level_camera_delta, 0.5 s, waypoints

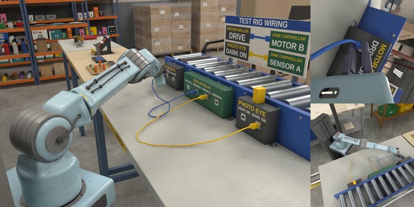R 22 384 1443, 31 44 84, -21 -83 52, 12. Base. Camera 448, -1 35 94, 100 4 0

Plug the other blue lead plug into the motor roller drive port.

R514500506500500500488 B500500500
